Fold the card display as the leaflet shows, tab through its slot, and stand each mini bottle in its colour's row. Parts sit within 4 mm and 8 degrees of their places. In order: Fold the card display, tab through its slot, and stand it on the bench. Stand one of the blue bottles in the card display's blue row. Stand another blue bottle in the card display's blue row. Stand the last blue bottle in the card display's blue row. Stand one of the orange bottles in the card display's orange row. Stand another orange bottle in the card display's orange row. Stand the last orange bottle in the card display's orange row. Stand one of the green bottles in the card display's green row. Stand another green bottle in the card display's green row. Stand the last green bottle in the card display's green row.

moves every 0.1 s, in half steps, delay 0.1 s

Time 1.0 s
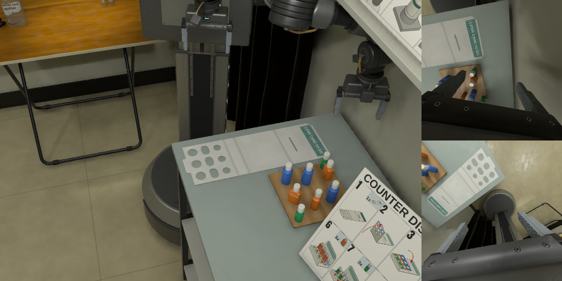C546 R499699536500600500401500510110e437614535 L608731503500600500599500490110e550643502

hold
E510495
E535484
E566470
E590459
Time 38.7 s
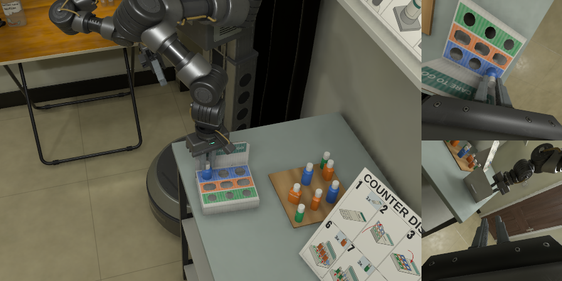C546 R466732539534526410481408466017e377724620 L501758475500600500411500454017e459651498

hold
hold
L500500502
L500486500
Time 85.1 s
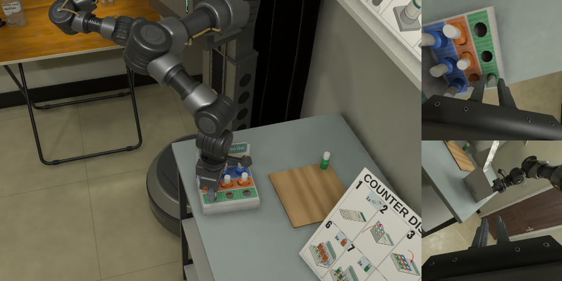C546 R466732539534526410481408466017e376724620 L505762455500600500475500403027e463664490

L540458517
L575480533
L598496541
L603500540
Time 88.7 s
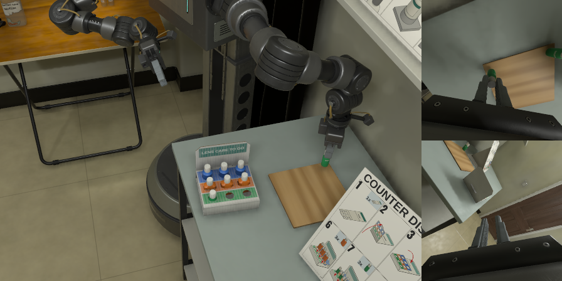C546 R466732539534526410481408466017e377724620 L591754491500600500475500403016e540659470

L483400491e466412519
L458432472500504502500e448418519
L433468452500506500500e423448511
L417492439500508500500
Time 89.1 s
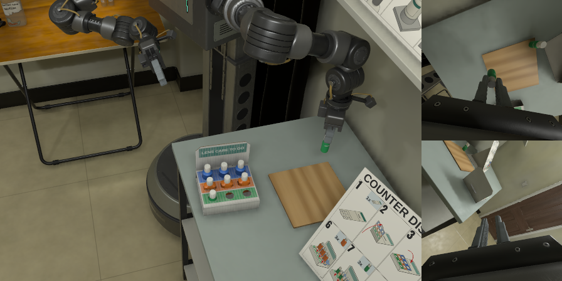C546 R466732540534526410481408466017e376724620 L583740486500600500473500404016e529644473

L412500436500508500500
L412504436500508500500
L411502438500508500500
L411502442500508500500
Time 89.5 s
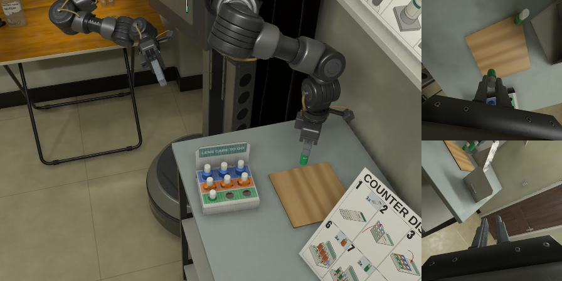C546 R466732539534526410481408466017e377724620 L565740473500600500467500405016e510643475

L408502444500508502500
L405504451500506502500
L402504459500506500500
L398504470500506500500
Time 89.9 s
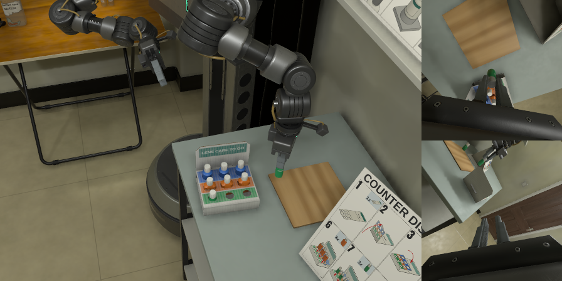C546 R466732539534526410481408466017e377724620 L546741462500600500463500407016e494643479

L395502476500506500500
L396504482
L401510487500504502500
L420532490
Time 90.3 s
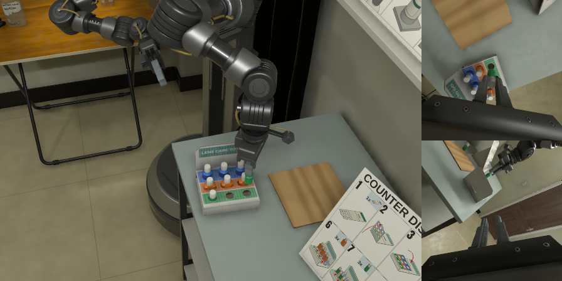C546 R466732539534526410481408466017e377724620 L524742458500600500460500408016e478644486

L444554492
L472552495498502500500
L492536499
L500516502
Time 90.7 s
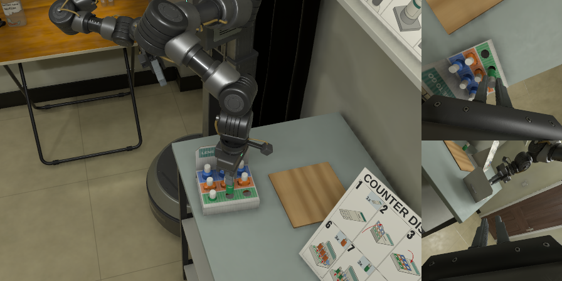C546 R466732539534526410481408466017e377724620 L517752457500600500459500409016e472651486

L502504502
hold
hold
hold
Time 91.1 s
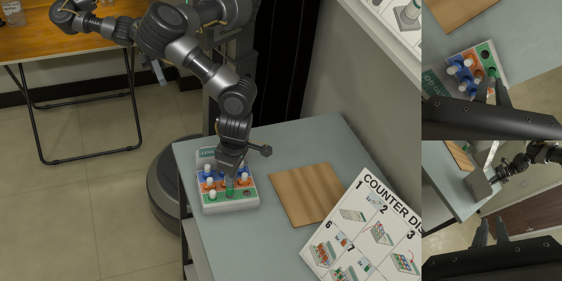C546 R466732540534526410481408466017e377724620 L517752457500600499459500409016e473651486

hold
hold
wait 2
L500506500
L500512500
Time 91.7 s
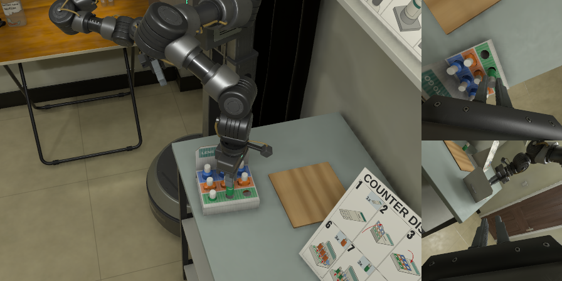C546 R466732539534526410481408466017e377724620 L517753457500600499459500409016e473652486

L500516500
L500518500
L500518500
L500516500
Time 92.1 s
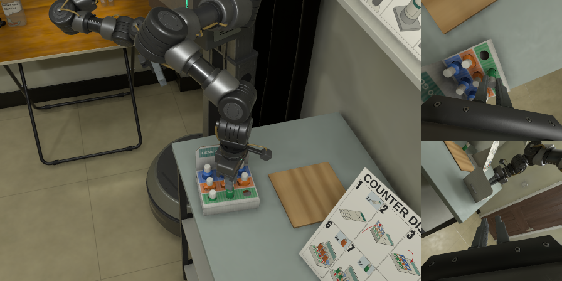C546 R466732539534526410481408466017e377724620 L517756457500600500459500409016e473655485

hold
hold
hold
L500514502e507506495
L500528500
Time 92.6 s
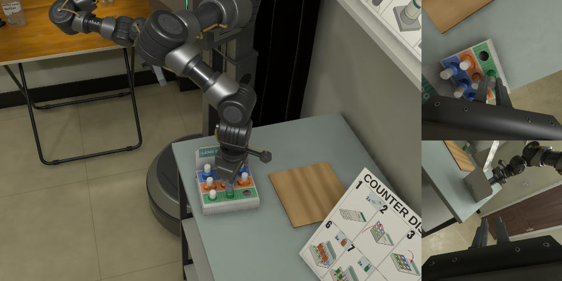C546 R466732539534526410481408466017e376724620 L517758457500600499459500409016e473656485

L500532500
L500524500500500500510
L500514500
hold
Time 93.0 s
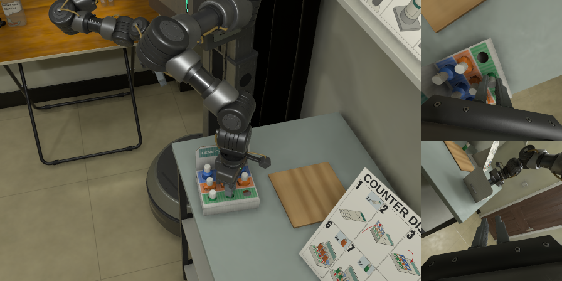C546 R466732539534526410481408466017e376724620 L517764457500600500459500409016e473660483

hold
L500494500
L500472500
L500448502
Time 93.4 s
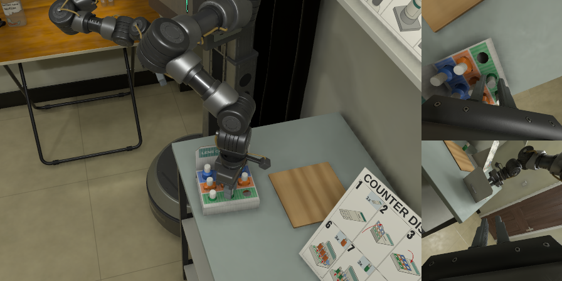C546 R466732539534526410481408466017e376724620 L517763457500600500459500409026e473658484

L500434502
L500434502
L500454500
L500476500
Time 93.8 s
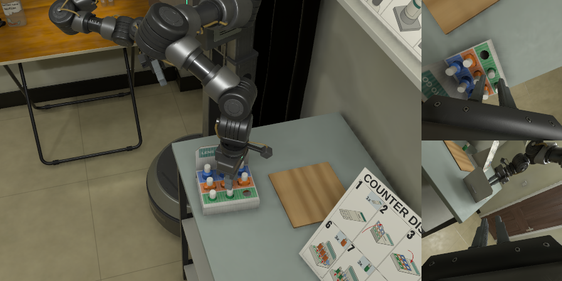C546 R466732540534526410481408466017e376724620 L517750457500600499459499409026e473649487

hold
hold
L500500500
hold
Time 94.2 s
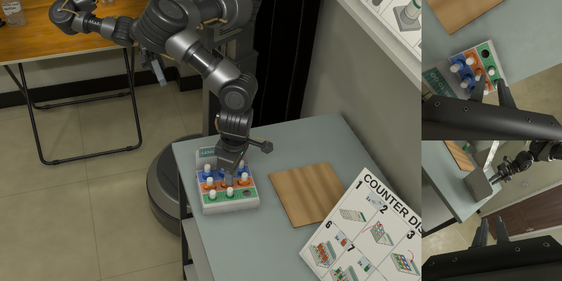C546 R466732539534526410481408466017e376724620 L517749457500600500459500409026e473648487

hold
L543500507500500500509
L585502515
L610504519
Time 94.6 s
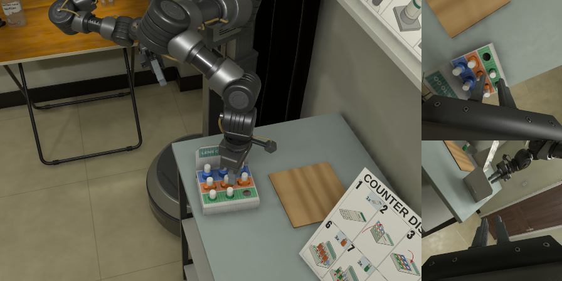C546 R465732540534526410481408466017e376724620 L525749459500600500459500409035e478649484

L611504517
L608504519
L604504518
L604504518
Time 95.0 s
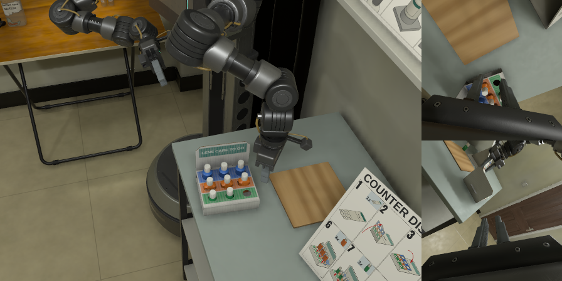C546 R466732539534526410481408466017e376724620 L547750462500600500459500409035e495651475

L606504518
L608504519
L611504517
L607504512
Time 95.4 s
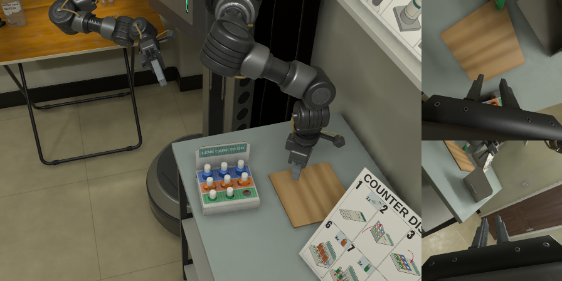C546 R466732539534526410481408466017e376724620 L569751466500600500458500409035e515653470

L605504504
L605506490
L602510473
L592514451
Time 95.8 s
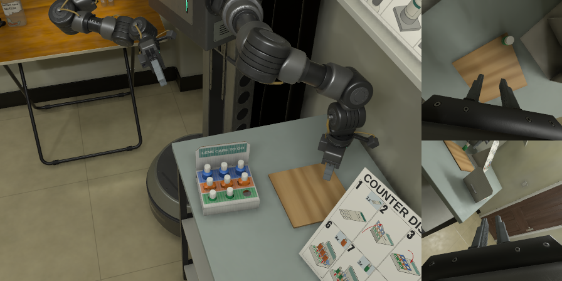C546 R466732540534526410481408466017e376724620 L591752464500600500459500409035e536657470

L578514438
L555510442
L531506459
L512502476
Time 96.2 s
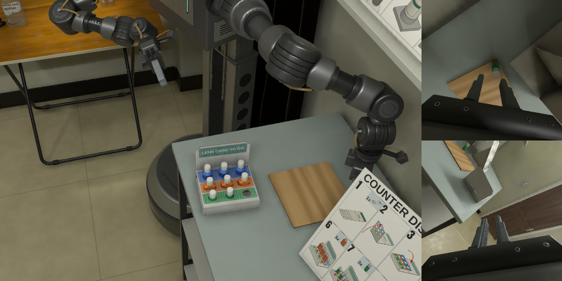C546 R466732539534526410481408466017e376724620 L603755453500600500458500409035e550660472

L504500490
hold
hold
hold
L498514498
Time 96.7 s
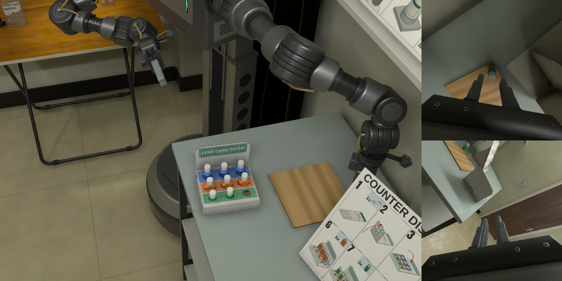C546 R466732539534526410481408466017e376724620 L604755452500600500459500409035e551661472

L496530497
L498538498
L500532498500500500477
L500520500
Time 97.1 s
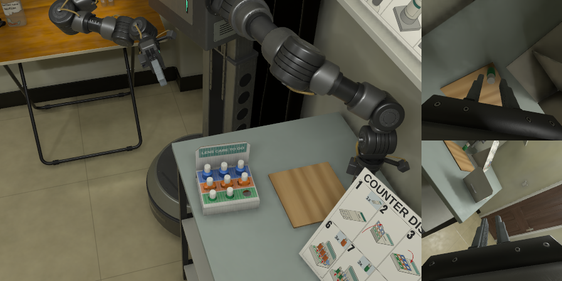C546 R466732539534526410481408466017e376724620 L603761451500600500459500409035e552664472

hold
hold
hold
hold
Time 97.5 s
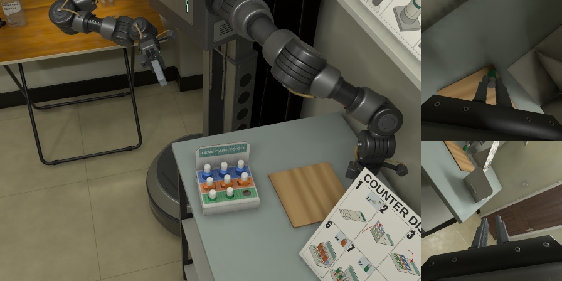C546 R466732539534526410481408466017e376724620 L603762451500600500459500409017e552664472

L500498500
L500484500
L497468508
L479460541
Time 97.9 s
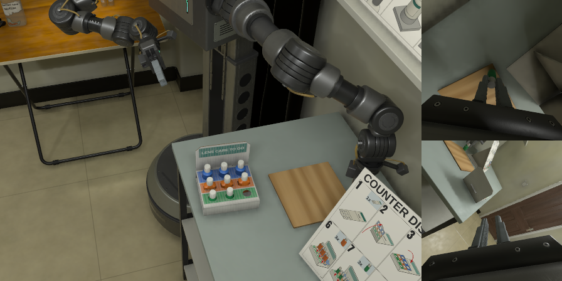C546 R466732539534526410481408466017e376724620 L603759452500600500459500409016e551663472

L455460573
L428464579
L408468563
L395478533
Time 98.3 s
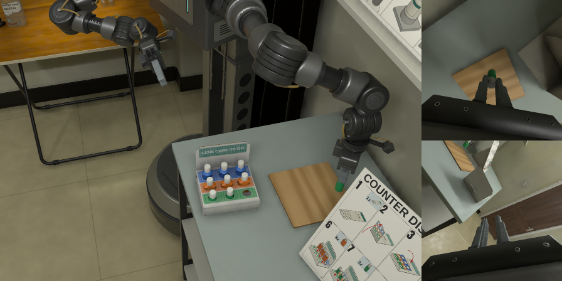C546 R466732540534526410481408466017e376724620 L590752465500600499459499409016e535657470

L385486507
L380492489
L381494486
L381494486
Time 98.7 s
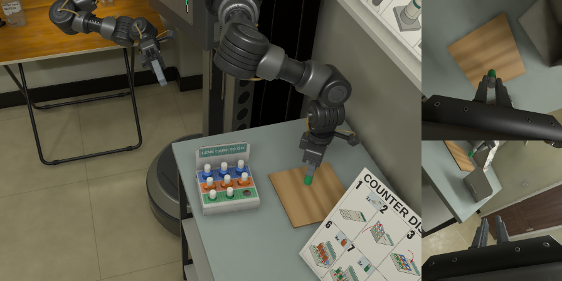C546 R466732539534526410481408466017e377724620 L567750465500600500459500409016e513653471

L381492486
L383492484
L385494482
L389500483
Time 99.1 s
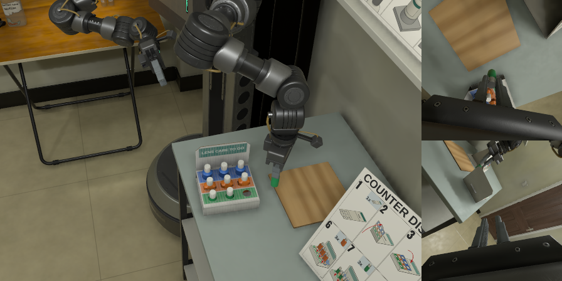C546 R466732539534526410481408466017e377724620 L543749462500600500459500409016e491650477

L401508487e427496534
L436518493
L474522498
L498516498
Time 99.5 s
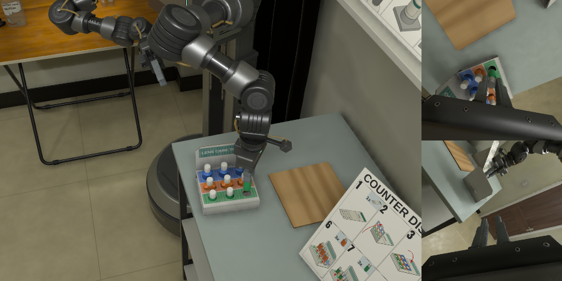C546 R465732540534526410481408466017e377724620 L529752460500600500459500409016e481651482

L504506499
hold
hold
hold
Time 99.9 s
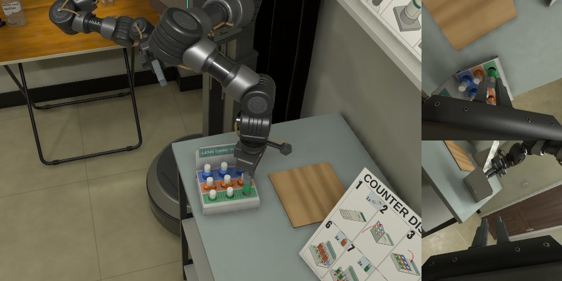C546 R466732539534526410481408466017e377724620 L529752460500600500459500409016e481652481

hold
L502506500
L502512500
L500516500
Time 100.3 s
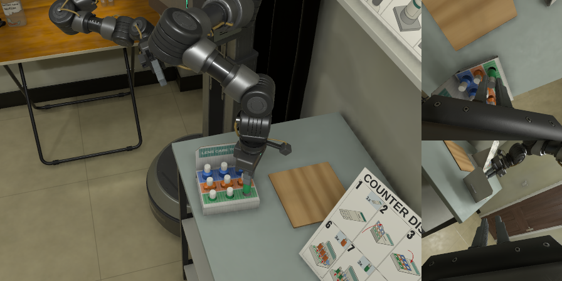C546 R466732539534526410481408466017e376724620 L529754460500600500459500409016e481652481

L498518500
L500518500
L500516500
L500510500
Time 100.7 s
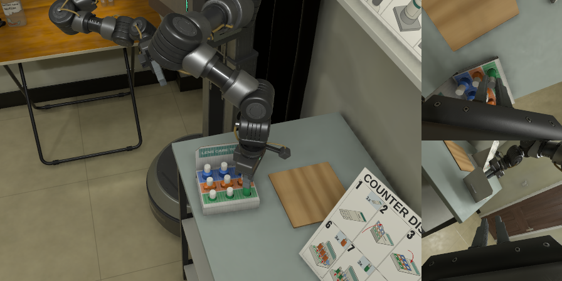C546 R466732539534526410481408466017e376724620 L529757460500600500459500409016e481655480

hold
hold
L500514500
L500528500
L502532500
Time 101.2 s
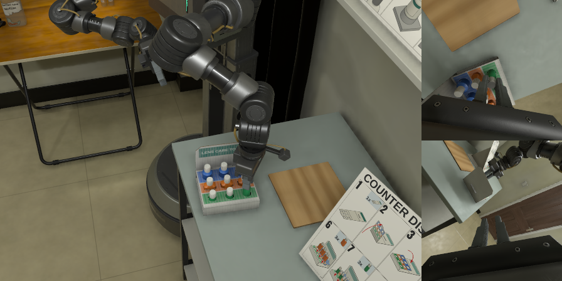C546 R466732540534526410481408466017e377724620 L529759460500600500459500409016e481658479

L500524500500500500510
L500514500
hold
hold
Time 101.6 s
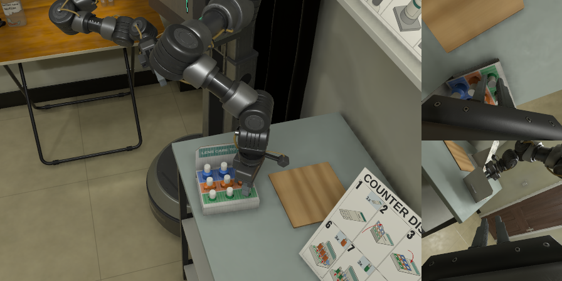C546 R466732539534526410481408466017e377724620 L529764459500600500459500409026e482661478

L500494502
L500472500
L500444500500500500540
L496412501500500500540
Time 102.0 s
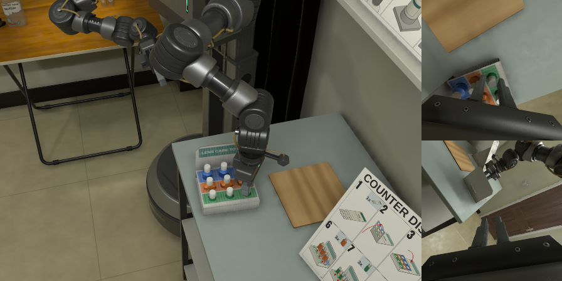C546 R466732539534526410481408466017e377724620 L529760459500600500459500409033e481656480

L491392507500500500540
L476386510500500500535
L467394515
L467420513
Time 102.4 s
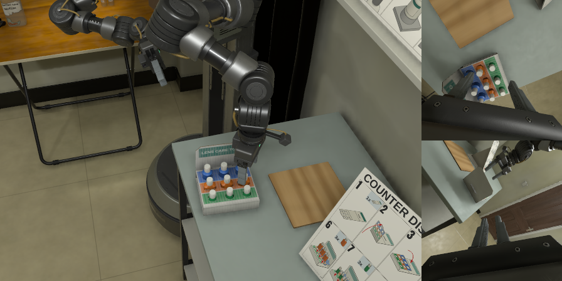C546 R466732539534526410481408466017e377724620 L526739461500600499459499409089e477640489

L478448508e488456534
L489474504
L496488501
hold
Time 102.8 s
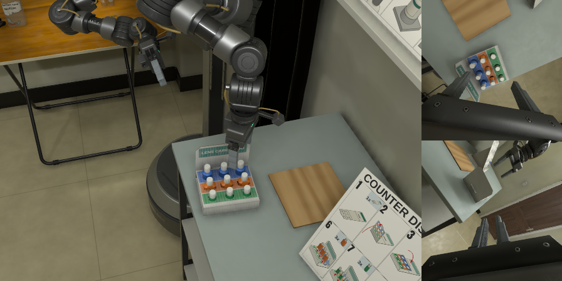C546 R466732540534526410481408466017e376724620 L522729462500600500459500409090e475634494

hold
hold
hold
hold
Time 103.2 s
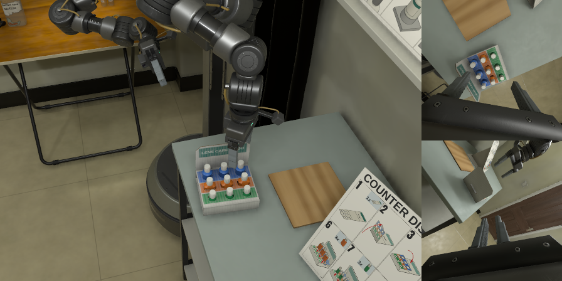C546 R466732539534526410481408466017e376724620 L522729462500600500459500409090e475634494

hold
hold
hold
hold
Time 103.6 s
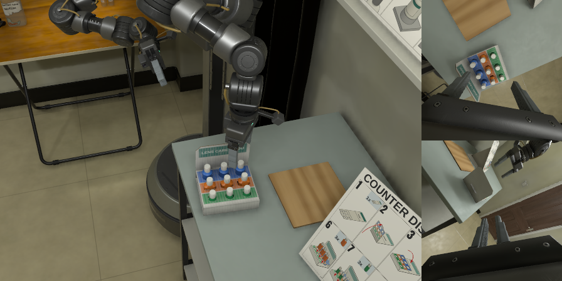C546 R466732539534526410481408466017e376724620 L522729462500600500459500409090e475634494

hold
hold
hold
hold
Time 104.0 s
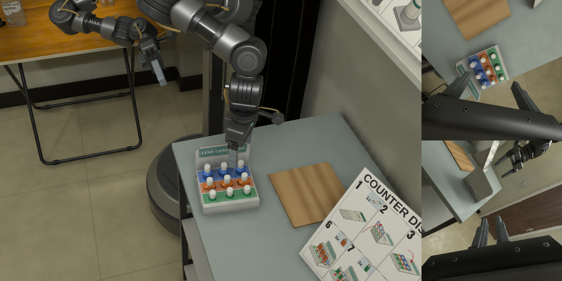C546 R466732539534526410481408466017e376724620 L522729462500600500459500409090e475634494

done
